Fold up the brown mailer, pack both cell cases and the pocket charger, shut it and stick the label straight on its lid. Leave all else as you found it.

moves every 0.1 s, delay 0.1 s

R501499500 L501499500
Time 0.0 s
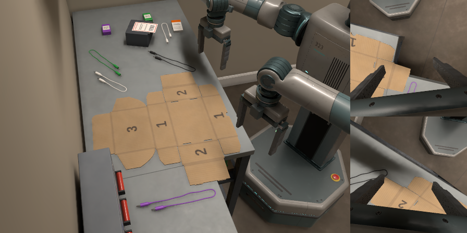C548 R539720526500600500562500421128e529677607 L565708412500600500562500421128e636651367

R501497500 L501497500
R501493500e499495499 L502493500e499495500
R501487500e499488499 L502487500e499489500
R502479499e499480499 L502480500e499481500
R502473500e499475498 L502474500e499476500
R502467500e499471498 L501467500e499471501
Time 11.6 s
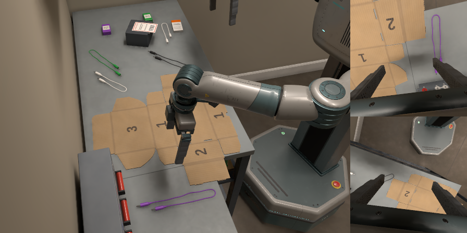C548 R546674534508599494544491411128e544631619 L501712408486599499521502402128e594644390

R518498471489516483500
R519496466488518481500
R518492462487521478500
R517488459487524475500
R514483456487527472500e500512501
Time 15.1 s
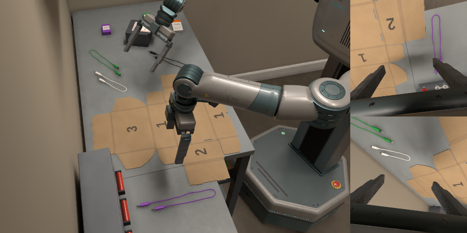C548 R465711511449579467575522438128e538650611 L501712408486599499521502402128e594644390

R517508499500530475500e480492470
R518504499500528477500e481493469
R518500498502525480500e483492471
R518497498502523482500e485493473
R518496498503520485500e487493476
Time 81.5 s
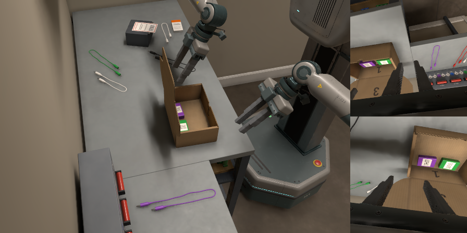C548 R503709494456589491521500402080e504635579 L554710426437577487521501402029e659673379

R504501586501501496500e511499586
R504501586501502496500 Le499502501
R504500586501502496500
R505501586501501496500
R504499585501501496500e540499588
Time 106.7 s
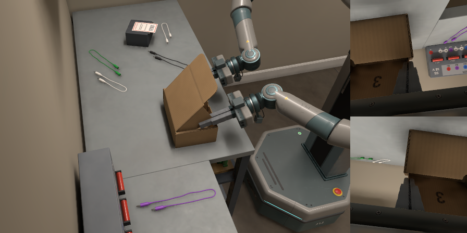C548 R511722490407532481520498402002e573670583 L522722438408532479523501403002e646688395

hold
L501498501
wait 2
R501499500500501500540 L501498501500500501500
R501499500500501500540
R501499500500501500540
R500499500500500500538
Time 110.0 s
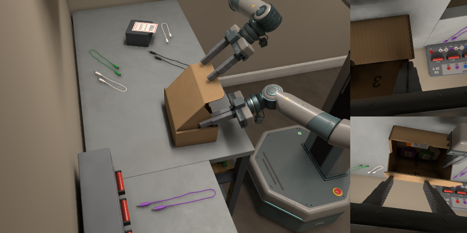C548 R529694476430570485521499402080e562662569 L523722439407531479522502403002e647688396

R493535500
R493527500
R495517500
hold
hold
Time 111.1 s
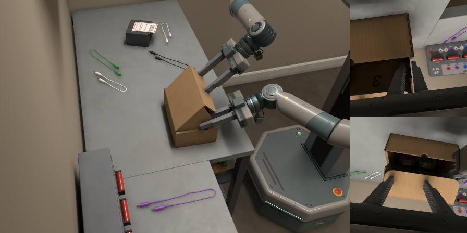C548 R527707476431570485521500402080e566666570 L522722439407531479523502403032e646688396

hold
hold
L501499500500500500500
hold
L512498502
L535495504500502499500e520499487
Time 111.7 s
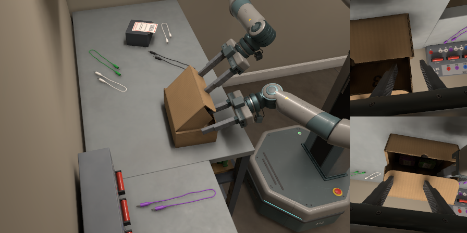C548 R527707476431571485521500402080e566666570 L522722439408532479523502403060e646688396

L556492502499503497500e534496476
L567489495499503496500e541491466
L558486480500503493500e536482459
L538484458501502489500e522469449
L511482447503501484500e499459446
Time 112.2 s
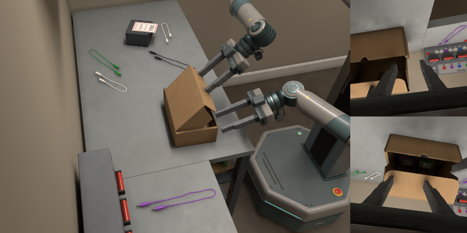C548 R527707476431571485521500402080e566666570 L542719438408536482520500402060e658686386

L482481451504500478500e469455455
L461481463505500474500e443455470
L447480477505500470500e424456486
L441479484505500468500e415455499
L439478492506500467500e409454511
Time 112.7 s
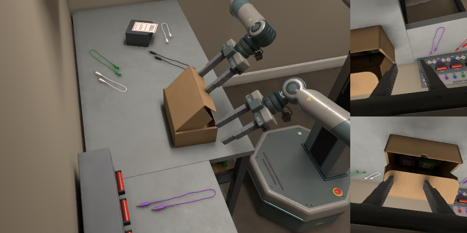C548 R527707476431571485521500402080e566666570 L535712420423562485519500402060e647669370

L438478499507500467500
L440481514507500470500
L444485531506500474500
L455494551504500480500
L466501564503500485500
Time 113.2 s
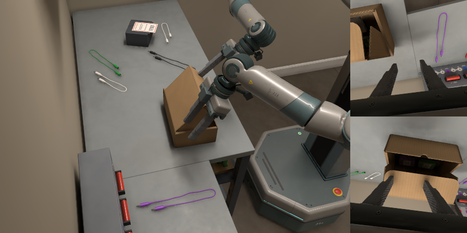C548 R527707476431571485521500402080e566666570 L510705420456589491519500402060e611652380

L475507573502500488500
L479510575502500490500
L480511576502500490500e460486577
L483510571501500491500e466483575
L489506550501500494500
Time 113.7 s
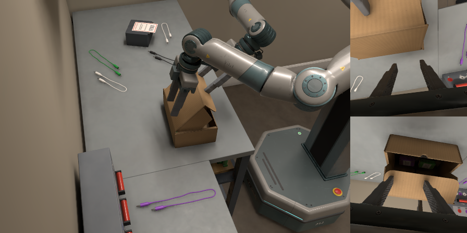C548 R527707476431571485521500402080e566666570 L497708448474597495519500402060e589647409

L495502526
hold
L501499500
hold
hold
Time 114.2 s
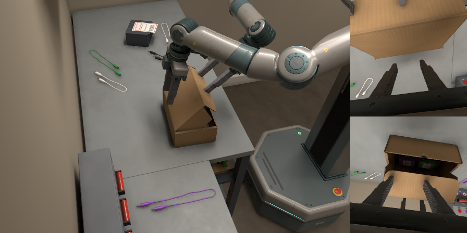C548 R527707476431571485521500402080e566666570 L494710460480598496519500402060e583644422

hold
R502501500 L509513501500499500500
R504502500 L516526501
R505505500 L519528501
R505509500 L515520500500499500500
R505517500 L510510501
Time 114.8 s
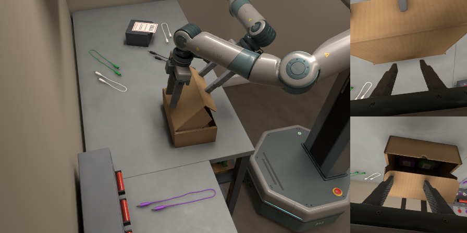C548 R527708476431571485521500402080e566666570 L498716461480598496520500402060e586648421

R504524500 L508507501
R501526500e506507500 L506504501
R498525500 L505504501
R496522500 L504504501
R496519500 L504505500
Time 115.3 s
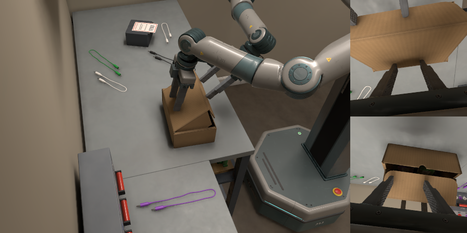C548 R529716476431571485521499402080e569669570 L500719461480598496521500402060e587651420

R499512500 L505507500
R503505501 L507509500
R511501502 L507510500
R519500504 L507512500
R532500507e509508504 L506512500
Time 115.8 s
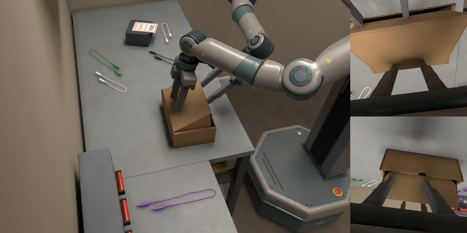C548 R529721476431571485521500402080e571671571 L501721461479598496521500402060e588652420

R545500510e512511505 L506514500
R552499511e515513505 L504512500
R553499511e517515503 L503511500
R549499510e517514502 L502509500
R543500508e515513500 L502507499
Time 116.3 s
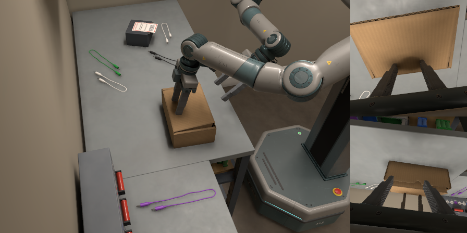C548 R548721480431571485521500402080e577677573 L503725462480598496521500402060e589654421

R533500507 L501505499
R523500505
R513499503
hold
hold
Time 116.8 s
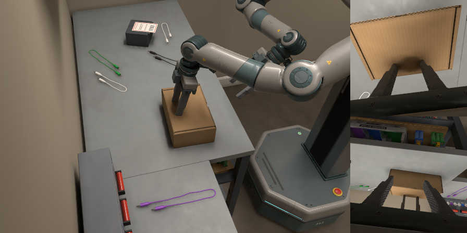C548 R559721483431571485521500402080e581680573 L503726462480598496521500402060e589654421

R501500499
hold
hold
hold
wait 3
R490490518508497503500 L496479498
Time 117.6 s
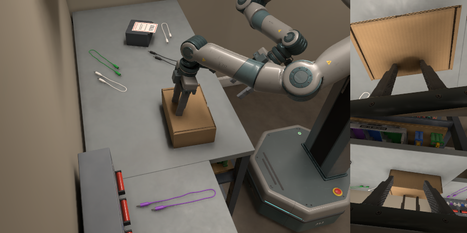C548 R559721483431571485521500402080e581680573 L503726462480598496521500402060e589654421

R479482537515494505500e479477521 L490456497500500499500
R467482556521492507500e473467535 L478437495501500497500
R462488565523492507500e475463544 L472436495501500494500
R460495571524492508500e480463549 L477454496501500494500
R459497572524492508500e484462551
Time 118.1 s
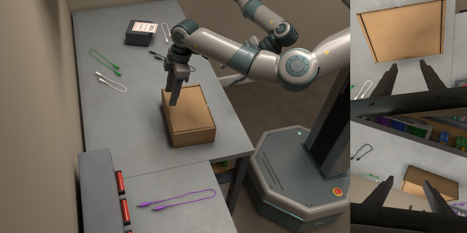C548 R548716500427568494528523407080e574672582 L495708460484599497521500402060e584645422

R459497572524492508500e488462551 L497491499
R459496570523492508500e492461550
R460495570524492508500e495461550
R460495571524492507500e499462547
R460494571524492507500e502463545
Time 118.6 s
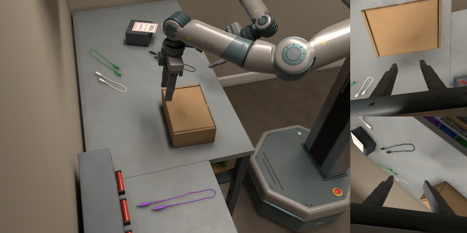C548 R531715529419558506534555424080e569657603 L493704460486599497521500402060e580639426

R460494571524492507500e505464543
R460494570524491508500e507465541
R461493570523491508500e510467538
R461493570523491508500e511469535
R461492570523492508500e513472532
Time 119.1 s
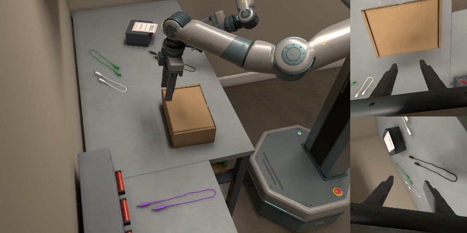C548 R514714558412546513535580451080e572642621 L493705460486599497521500402060e580639425

R461492569524492508500e513474529
R462492569524492508500e513476526
R462492569524491507500e513478523
R464492565522492507500e512482519
R474493547516494505500
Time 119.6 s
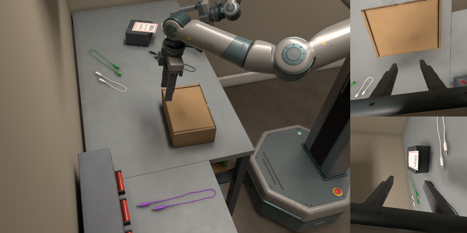C548 R497711586406531515529595485080e577631633 L493705460486599497521500402060e580639425

hold
hold
hold
hold
hold
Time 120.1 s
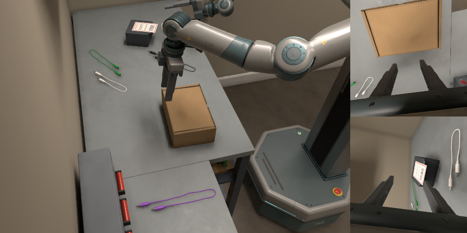C548 R492710595404526514526597496080e580628637 L493705460486599497521500402060e580639425

R501499500
hold
Re505506502
Re511511505
Re517517507
Re519519507
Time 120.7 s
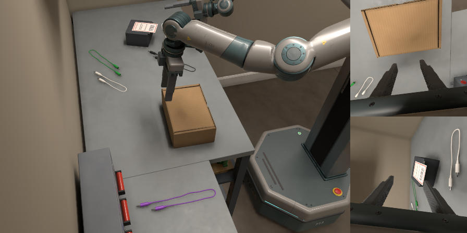C548 R492710595405526514526597496080e581629638 L493705460486599497521500402060e580639425

Re519518507
Re519518506
Re519518505
Re519519504
Re519519503
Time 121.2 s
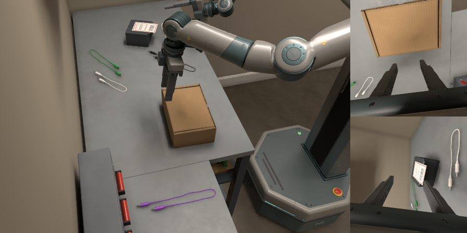C548 R492710595405526514526596496080e589636641 L493705460486599497521500402060e580639425

Re519519502
Re519520501
Re519520500
Re519521500
Re520521499
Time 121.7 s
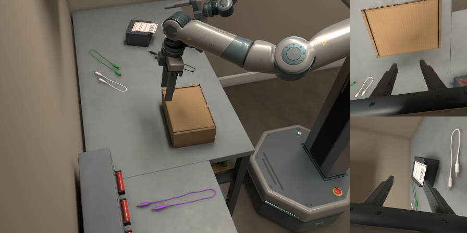C548 R492710595405526514526596496080e597644643 L493705460486599497521500402060e580639425

Re520523497
Re521524496
Re522525495
Re523526493
Re523526492
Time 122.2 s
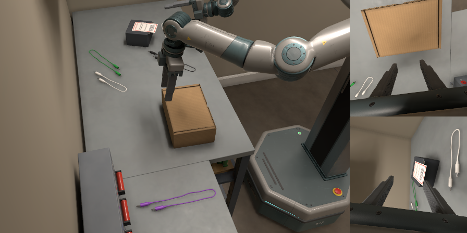C548 R492710595405526514526596496080e606652642 L493705460486599497521500402060e580639425

Re523527490
Re524529488
Re525530485
Re525531483
Re525531480
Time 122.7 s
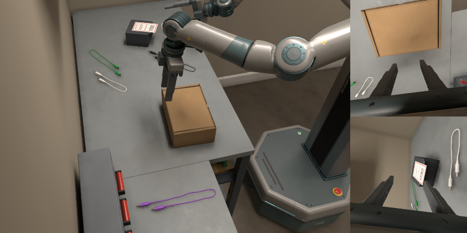C548 R492710595405526514526596496080e616663639 L493705460486599497521500402060e580639425

Re524532478
Re520527479
R502499500
hold
hold
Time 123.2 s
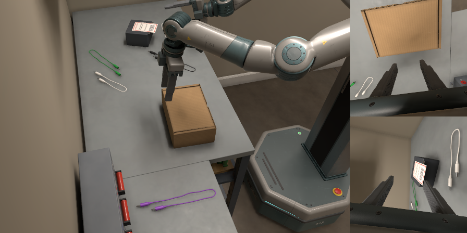C548 R492710595404526514526596496080e626673632 L493705460486599497521500402060e580639426

hold
hold
R495515500501500500460 L502498499500500500470
R487532501501500500460
R479545502500499500460
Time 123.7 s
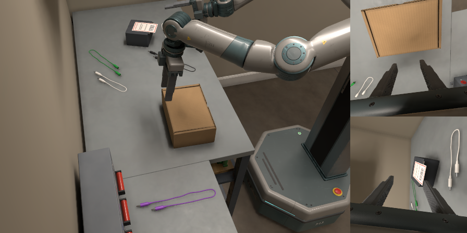C548 R491711596404526514526597496078e626674631 L493705460486599497521500402058e580639426

R474545503500499500483 L501499499
R471533504
R470519504
R472507504
R476501503
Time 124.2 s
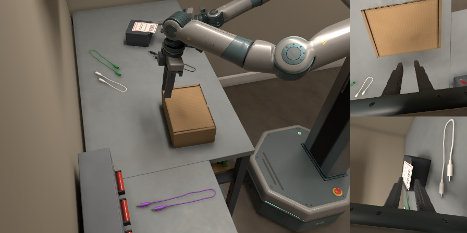C548 R480727597404526513525597497030e620682619 L493705460486599497521500402030e580639426

R485499502
hold
hold
hold
R501498499
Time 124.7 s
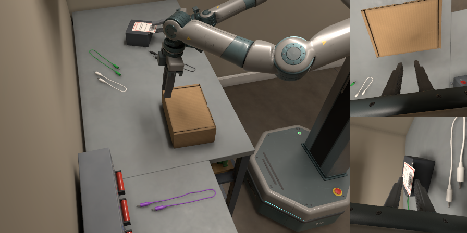C548 R474727598404526513526597497030e615682616 L493704460486599497521500402030e580639426

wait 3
L501499499
R502497499 L501499498
hold
hold
R501498499
hold
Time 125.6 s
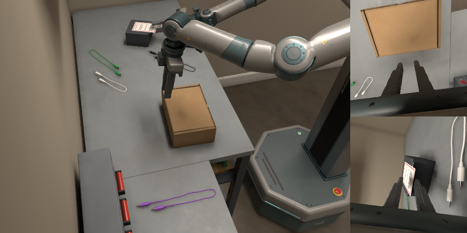C548 R474727598404526513526597497030e615682617 L493705459486599497521500402030e580639426

hold
R501498499500500500470
hold
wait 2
R500492500
R498479500
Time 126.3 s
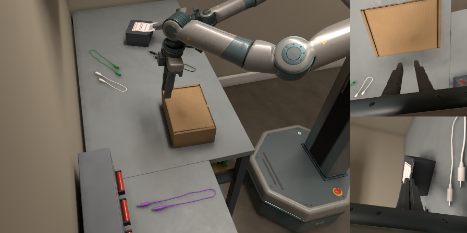C548 R474727598404526513526597496000e615682617 L493705459486599497521500402030e580639426

R492465501
R483455502
R481454503
R487459502
R502470489500499500500
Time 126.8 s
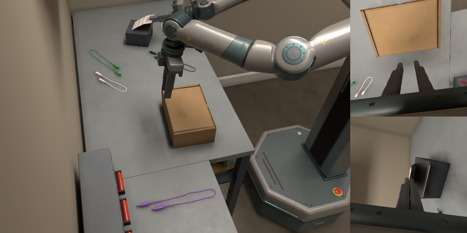C548 R469715598404526513526597496000e610676622 L493705459486599497521500402030e580639426

R521481469500497500500e505497507
R535490448500496501500e512507499
R540495435500495501500e513514491
R538497429500495501500e511519482
R534498427500494500500e508522476
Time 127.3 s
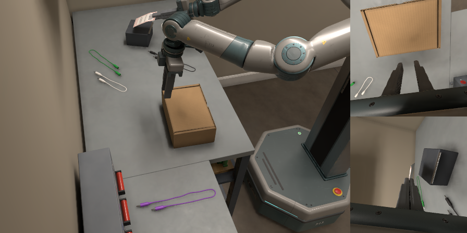C548 R477707586404526510526597497000e612675625 L493705459486599497521500402030e580639425

R531499426500494500500e505523472
R530499425500494500500e503523469
R528498424500494501500e501523465
R528498423500494501500e500523462
R527498423500494500500
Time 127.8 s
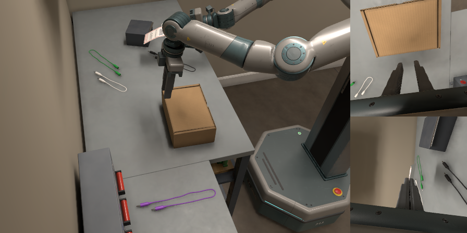C548 R489707556403526502526597499000e615684614 L493705459486599497521500402030e580639426

R527498423500494500500
R526498423500494500500
R526498423500494500500
R526498423500494500500
R526498423500494500500e499515450
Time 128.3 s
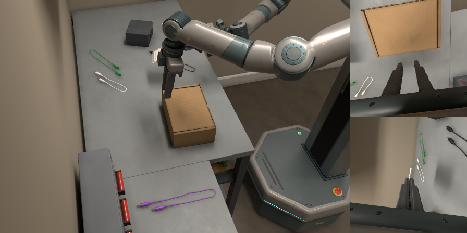C548 R500707525404526494526597502000e616693597 L493705459486599497521500402030e580639426

R526498423500494500500e499513449
R526498423500494500500e499511448
R526499423500494500500e501510447
R527499424500495500500e502508446
R527499424500495500500e502506445
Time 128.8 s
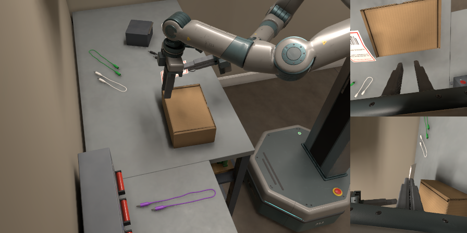C548 R510707494404526487526597504000e617699576 L493705459486599497521500402030e580639426

R527498423499494500500e502503445
R522498436e501501455
R514498460500496500500e500500471
R507499482500498500500e499499487
hold
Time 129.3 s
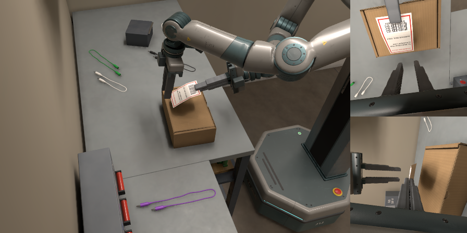C548 R520707465405526481525597505000e618700555 L493705459486599497521500402030e580639426

hold
R501499501
hold
hold
R501499501
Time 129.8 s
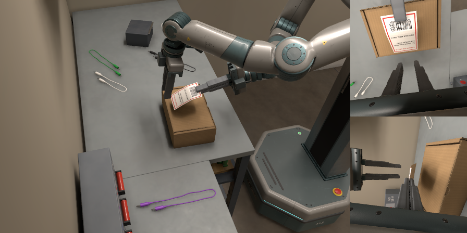C548 R520706465406526480525597505000e618700555 L493705459486599497521500402030e580639426

R501499502
hold
hold
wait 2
R501512497 L504507500
R501524495 L506516501
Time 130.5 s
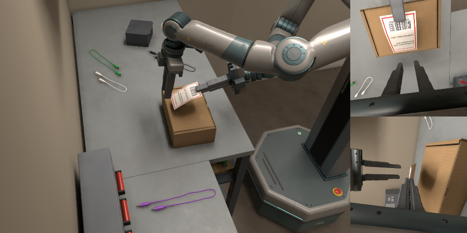C548 R520707465406526480525597505000e618700556 L493705459486599497521500402030e580639426

R502530495 L509523501
R504527497 L510524501
R506523500 L513524501
R507521501 L515523502
R507520502 L516522503
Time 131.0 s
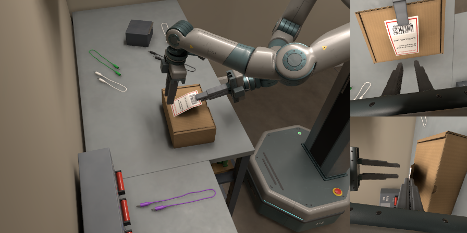C548 R521717464406526480525597505000e621701555 L496714460486599497521500402030e583645425

R506517501 L517521503
R504512501 L513520503e506510498
L508520502
R502501500 L503519501
L502517500
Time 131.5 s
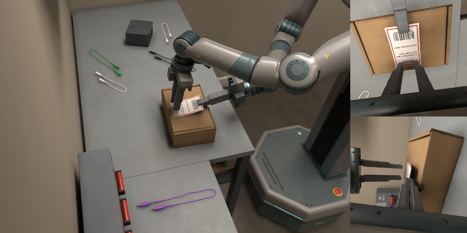C548 R523723464406526480525597505000e623701555 L501722460486599497521500402030e586650423

R501497500 L502512500
R501495500
R501495500
R502496500
hold
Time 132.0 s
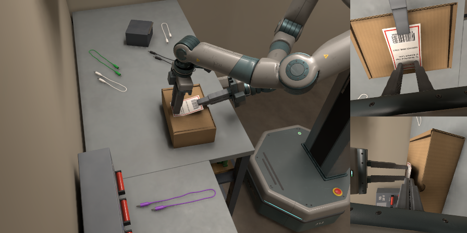C548 R523722464406526480525597505000e622701555 L501726460486599497521500402030e586651425

hold
hold
R502499500500500500513
hold
hold
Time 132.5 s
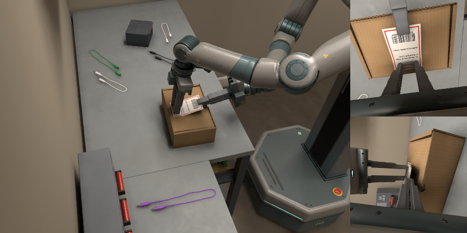C548 R522722464406526480526597505009e622701555 L501726460486599497521500402030e586651425

hold
R503498501
R517496504
R534494509e519505514 L502503500
R547492515 L502495500
